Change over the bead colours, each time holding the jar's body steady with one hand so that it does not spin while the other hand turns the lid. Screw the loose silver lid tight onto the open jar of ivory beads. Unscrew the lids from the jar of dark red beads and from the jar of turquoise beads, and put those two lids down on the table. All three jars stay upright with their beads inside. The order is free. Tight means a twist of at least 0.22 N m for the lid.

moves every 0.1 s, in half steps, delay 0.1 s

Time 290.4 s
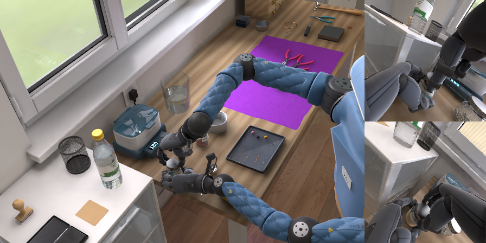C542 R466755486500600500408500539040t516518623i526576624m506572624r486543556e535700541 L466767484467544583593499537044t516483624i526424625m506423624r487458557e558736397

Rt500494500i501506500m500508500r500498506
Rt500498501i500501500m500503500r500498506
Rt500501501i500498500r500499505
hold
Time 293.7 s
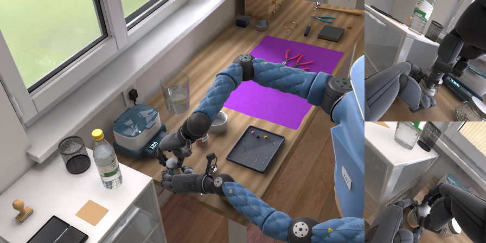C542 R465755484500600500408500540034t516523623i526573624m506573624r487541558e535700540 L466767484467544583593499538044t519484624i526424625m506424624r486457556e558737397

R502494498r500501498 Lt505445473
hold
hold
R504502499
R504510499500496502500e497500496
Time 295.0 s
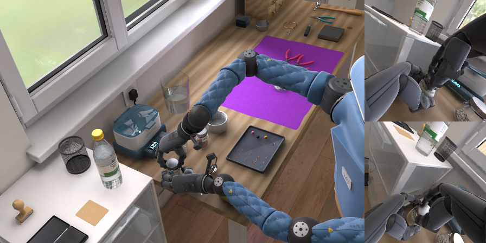C542 R466756485500600500400500504032t524523623i526571624m506571624r487542556e539701546 L466767484466544583592500539043t517484624i526425624m506424624r486457556e558737398

hold
R505506503502494502500t499551473m500474489r500501500
R503506504502488502500
R502506502502486500500
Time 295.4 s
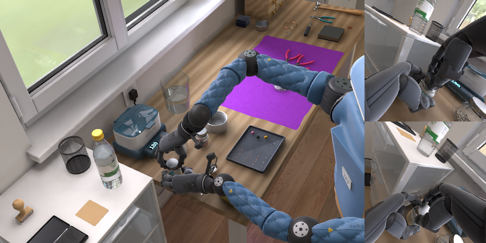C542 R466756485499600500400499501032t524523623i526571624m506572624r486542556e540701547 L466767484465544583592500539043t517484624i526425624m506424624r486457556e558737398

R502506502502486500500t497551473i498472490 L506494497500504500500
R502506502502486500500
R504506501500486500500
hold
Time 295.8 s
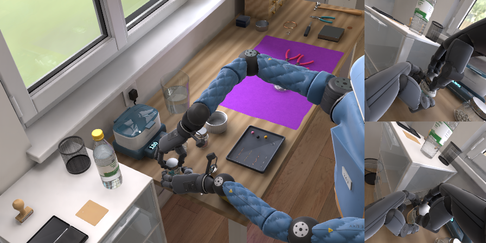C542 R466756485500600500400500493032t523523623i526571624m506572624r486543556e540702548 L466767484465544583592500539043t517484624i526425624m506424624r486457556e558737398

hold
Rt497551473m500473488
hold
R502506502502494500500
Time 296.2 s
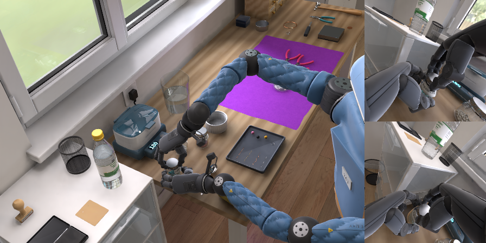C542 R466756485499600499400499492032t522523623i526571624m506572624r486543556e541702549 L466767484465544583592500539043t517484624i526425624m506424624r486457556e558737398

R503506504502492500500
R503506504502488500500
R503506504500486500500t498551473
R503506504500486500500 Lt505444473i498530491m500528489
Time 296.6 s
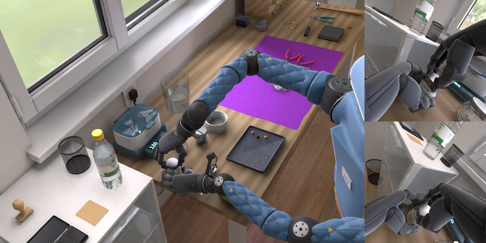C542 R466756485500600500401500488032t520523623i526570624m506573624r486543556e541702549 L466767484465544583592500539043t517484624i526425624m506424624r486457556e558737398

R503506504502486500500
R501506504502488502500
Rt503550474i498474491m500470486e500498500 L506496497
R501508506502496500500
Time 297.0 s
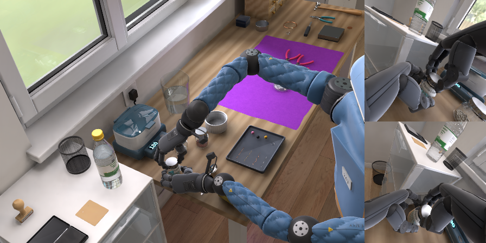C542 R466755485499600500402499481031t507523622i525567623m506575625r486543556e541702550 L466766485466544583592500538043t517483624i526424625m506424624r486457556e558737398

Rt514550476i499479493m500469486
Rt517551476i499481493
R500506508t514540485i499485495m500476490
R500502508t504515498i500495499m500491498
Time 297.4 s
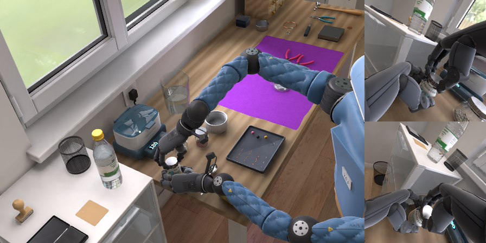C542 R466755484499600500402499479031t504522621i525565623m506574625r486543556e542701550 L466766485467544583593499538043t516483624i526424625m506424624r486457556e558736398

R502498508502504498500t498500499i500501500m500501500
R502494508502516500500t498500499m500502500
R501492506500526500500t498501499i500502500m500503500
R500492502500520500500t499501499i500502500m500503500
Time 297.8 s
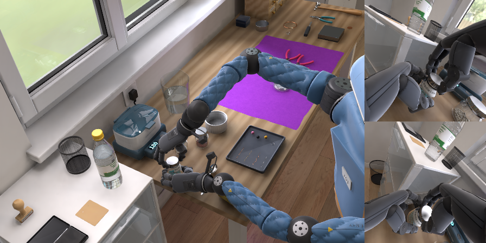C542 R466755485499600500401499487037t504518621i525568624m506576625r486543556e541701550 L466766485467544583593499537043t515483623i526424625m506423624r486457556e558736398

R500492502t501497500i500505500m500505500r500499502
R502482502502502500500t508491501i501513500m500510500r500499505
R502470500t512486502i502520501m500513500r500497506
R504462497t510491502i501513501m500508500r500498506 Lt510445473
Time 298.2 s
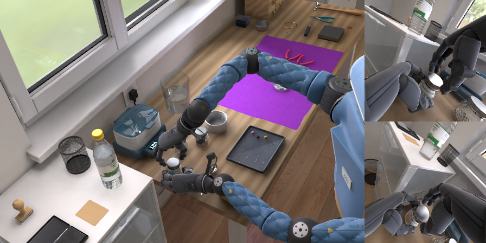C542 R466751486499600500400499493058t511509623i527582624m506586625r487541561e541700549 L466766484467544583593499537043t514483623i526425625m506423624r486457556e558737397

R504462497t505497501i500504500m500502500r500499505
R502464500t502502500m500498500
R502466500m500497500r500500502
R504476497t501501500
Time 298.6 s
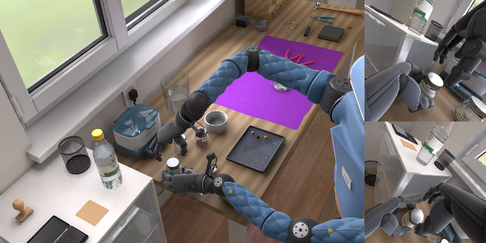C542 R466745486499600500400499493064t516507623i527586624m506588625r487540566e541698549 L466767484467544583593499537043t514483623i526425625m506423624r486457556e558737397

R504490497
hold
R502498500
hold
Lt510445473
R502498500
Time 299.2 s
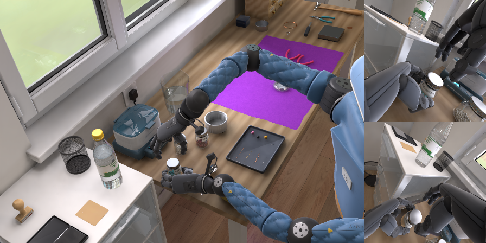C542 R466743485499600500400499493063t516507623i527586624m506587625r487540566e541697548 L466767484467544583593499537043t515483623i526425625m506423624r486457556e558737397

R502500500
hold
hold
hold
Lt505469492i499516497m500516496
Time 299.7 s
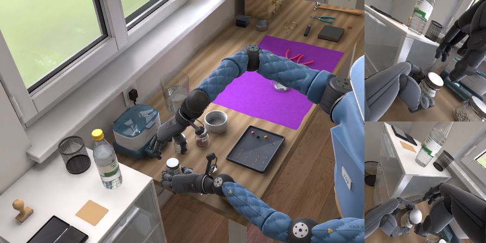C542 R466743486499600500400500493063t516507623i527586624m506587625r487540566e541697548 L466767484467544583593500537043t516483624i526424625m506423624r486457556e558737397

Lt501500500i500501500m500501500
Lt500501500i500499500m500499500
Lt499501500i500498500m500498500
Li500498500m500498500
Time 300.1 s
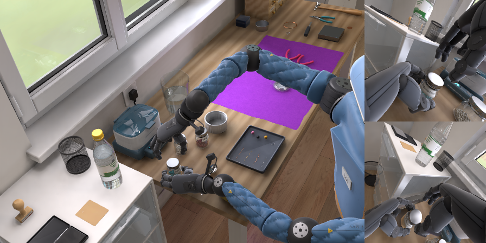C542 R466743486500600500400500493063t516507623i527586624m506587625r487540566e541697548 L466767484467544583593500537048t516487624i526423625m506422625r486457556e558737397

Lt500501500i500497500m500498500
Lt501507499i501493500m500492500r500501504
Lt501510499i501488500m500487500r500503506
Lt501507500i501492500m500491500r500503507
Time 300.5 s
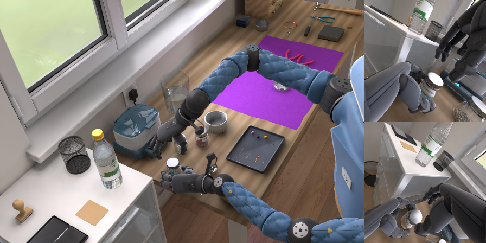C542 R466743486499600500400500493063t516507623i527586624m506587625r487540566e541697548 L466767484467544583593500537062t516493623i527415625m506414625r487459560e558737397

Lt500502501i500497500m500497500r500501505
Li500501500m500502500r500500504
Lt500498500m500503500
Lr500500502
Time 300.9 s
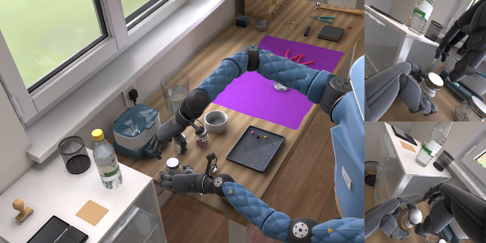C542 R466743486499600500400500493063t516507623i527586624m506587625r487540566e541697548 L466767484467544583593500537066t517494624i527412625m506412625r487460566e558737397

hold
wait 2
R502494500500514500500t500501500i500499500m500499500 L514482477e491498465
R502490500500530500500 L522466455e486498427
R501488496500544500500m500499500 L524462446500500502500e487498421
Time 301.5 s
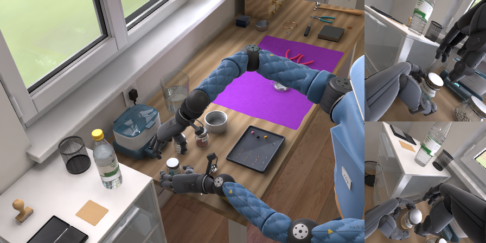C542 R465743486500600500400500497062t516507623i527586624m506587625r487540566e541697548 L467765483467544583593500537065t517494624i527412625m506413625r487460567e557737393

R502488500500552500500e479484463 L526466454e491496434
R500490502500546500500 L517478472500500500500
R502490500500534500500 L508488490
R502496500500518500500
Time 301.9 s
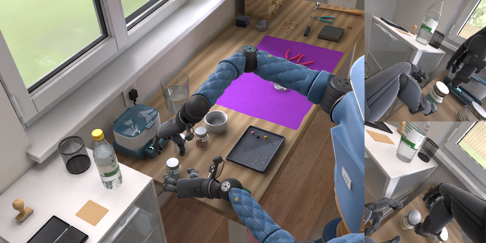C542 R465741486500600500405500532061t516508623i527585624m506586625r487540566e537694542 L471759473466544583593500538065t517494623i527412625m506413625r487460567e555736379

R502496500
hold
hold
R504514497t500502500i500498500m500498500 L495510515
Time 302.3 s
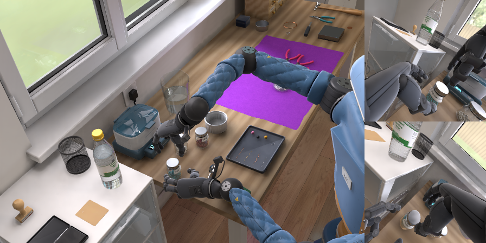C542 R465741486500600500408500539061t516508623i527585624m506586625r487540566e536693540 L471759473466544583593500538065t517494623i527412625m506413625r487460567e555736379

R504530497t501507500i500497500m500497499 L488522531
R502540500t500502500i500499500m500498500 L487522539
R502540500 L487518537
R506540499502500500500 L488516535
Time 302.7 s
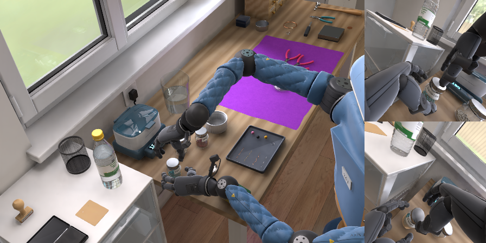C542 R465748486500600500408500539055t517512623i527583624m506583624r487540566e536696540 L468763480466544583593500537065t517494623i527412625m506413625r487460567e556737388

R504534499e495510493 L490514531
R504518497 L496506519
hold
hold
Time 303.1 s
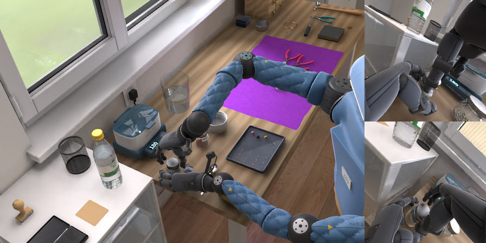C542 R466755486500600500408500539056t517510623i527584624m506583625r487540566e535698540 L466767486466544583593500537065t517494623i527412625m506413625r487460567e558736400

hold
R502498500t500503500i500497500m500497500 Lt500497500i500501500m500503500
Rt500505500i499495500m500495500 Lt500495500i500503500m500505500
Rm500495500 Lt500495500m500505500
Rt500504500i500495500m500495500 Lt500495500i500503500m500505500
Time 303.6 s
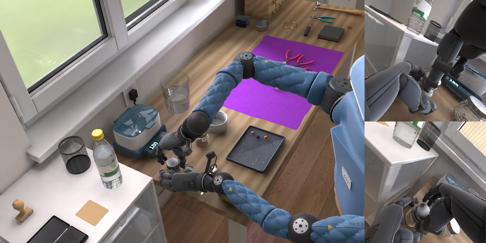C542 R466755486500600500408500539050t517514623i527580624m506580625r487540566e535698540 L466767486466544583593500538059t517491624i527414625m506416625r487460567e558736400

Rt500504500i500495500m500495500 Lt500496500i500503500m500505500
Rt500504500i500495500m500495500 Lt500496500i500504500m500505500
Rt500504500i500496500m500495500 Lt500496500i500504500m500505500
Rt500499500i500495500m500495500 Lt500496500i500504500m500500499
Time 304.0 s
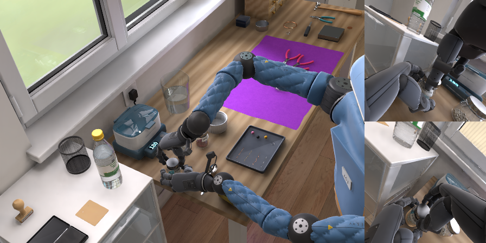C542 R466755486500600500408500539040t517518623i526575625m506574625r487540566e535698540 L466767486466544583593500538050t517486624i527418625m506421625r487460567e558736400

Ri500501500m500497500 Lt500501500i500505500
Rt502521496i499491499m500491497r500501499 Li500505500
Rt505543485i499481495m500482492r500500497 Li499506499
Rt505546482i498478493m500480491 Lt500499500i500502500
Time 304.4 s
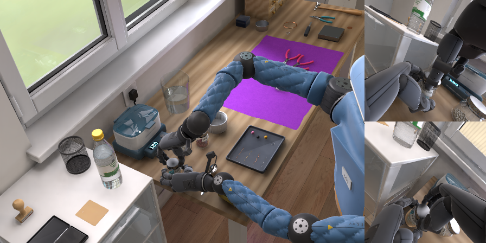C542 R466755486500600500408500539036t517519623i526573625m506571625r487540566e535698540 L466767486466544583593500538049t517487624i526423625m506421624r487460567e558736400

Rt504538486i498480494m500482492r500500497 Lt502477496i499511498m500510498r500500498
Rr500500497 Lt504456486i498521494m500520494r500500497
Rt505538485r500500497 Lt507445475i498530490m500526491r500500497
Rt505541483i498478493m500481491r500500497 Lt506448476r500500497
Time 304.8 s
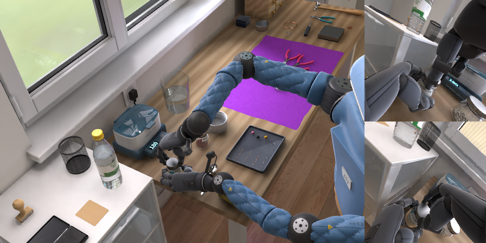C542 R466755486500600500408500539034t516521623i526573625m506570624r487540562e535698540 L466767486466544583593500538041t517482623i526425624m506423623r487460564e558736400

Rt506546479i498475492m500478490r500500497 Lt507447475i497531490m500528490r500500497
Rt507550476i498473491m500476489 Lr500500497
Rt507551474i498472490m500475488r500501498 Lr500500497
Rt505541484i498478494m500481492r500501499
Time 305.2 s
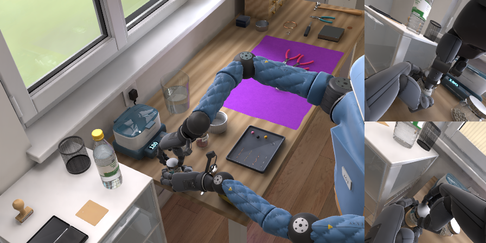C542 R466755486500600500408500539034t516521623i526572624m506570624r487540558e535698540 L466767486466544583593500538040t516481623i526425624m506423624r487460561e558736400

Rt501515497i499492499m500493498r500500501 Lr500499497
Rt500499500i500501500m500501500
Rt500499500i500501500m500501500
Rt500499500i500502500m500502500 L503496495r500499499
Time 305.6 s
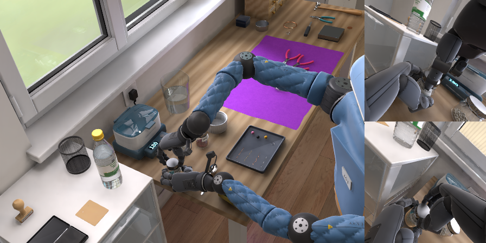C542 R466755486500600500408500539038t516518623i526574625m506571625r487541559e535698540 L466767486466544583593500538040t515481623i526426624m506423624r487459558e558736400

Rt500499500i500502500m500502500
Rt500495499i501505500m500505500r500500501
Rt500492499i501508500m500508500r500499504
Ri501505500r500500506
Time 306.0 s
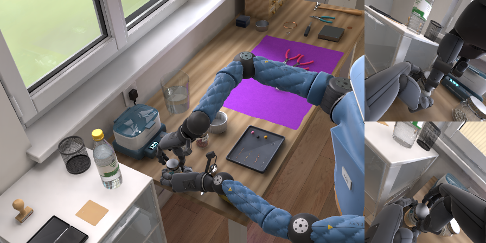C542 R466755486500600501408500539046t517514623i526578625m506575625r487540560e535698540 L466767486466544583593500538040t515481623i526426624m506423624r487458557e558736400

Rt500498501i500502500r500500505
Rt500502501r500500504 Lt510448475m500529489r500499500
Rr500500502
hold
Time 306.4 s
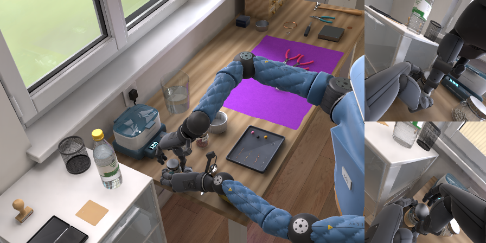C542 R466755486500600500408500539053t517511624i527581625m506581625r487540566e535698540 L466767486466544583593500538040t515481623i526426624m506423624r486457557e558736400

hold
hold
R501496496
R501494494
hold
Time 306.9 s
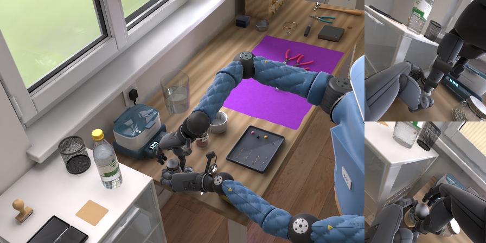C542 R465755486500600500408500539052t517512624i527581625m506581625r487540566e535698540 L466767486466544583593500538040t516481623i526426624m506423624r486457557e558736400

hold
hold
Rt500505500i500495500m500495500
hold
Rt500505500i500495500m500495500
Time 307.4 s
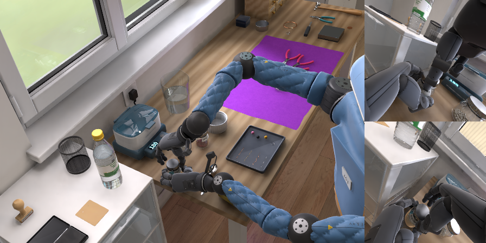C542 R465755485500600500408500539047t517514624i526579625m506578625r487540566e535698540 L466767486466544583593500538040t516481623i526426624m506423624r486457557e558736400

Rt500499500i500495500m500495500
Ri500495500m500495500
Ri499495500m500495500 Lt510448475
Ri499495500m500495500
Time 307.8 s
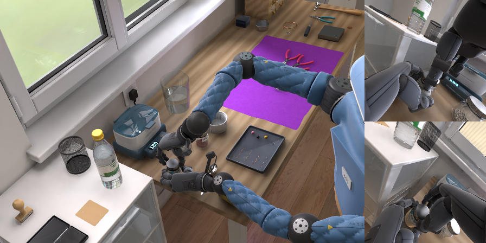C542 R465755485500600500408500539041t516515624i526573625m506572625r487540566e535698540 L466767486466544583593500538040t516481623i526426624m506423624r486457557e558736400

Ri500499500m500495500
Rm500495500
Rt501512499i499493499m500496499
Rt503533492i499483495m500487494r500501498
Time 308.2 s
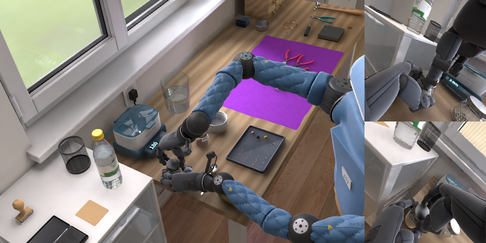C542 R465755485500600500408500539039t517514624i526572625m506567625r487540566e535698540 L466767486466544583593500538040t518481623i526426624m506424624r486457557e558736400

Rt504543486i498478493m500481491r500500497
Rt504540486r500500497
Rt505541486i498476492m500481492r500500497
Rt506545482i498473491m500479491r500500497 Lt505447474
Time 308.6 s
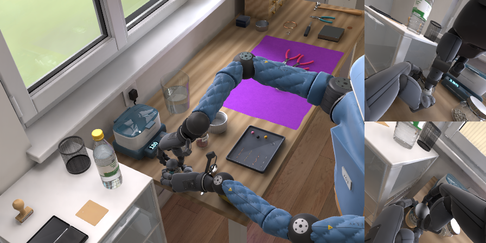C542 R465755485500600500408500539032t516519623i526570625m506565624r487540563e535698540 L466767486466544583593500538039t520481623i526426624m506424624r486457557e558736400

Rt507550478i498470489m500477489r500500497
Rt506545482i498473491m500480491r500500497
hold
Rt505540485i498475492m500483492r500501497
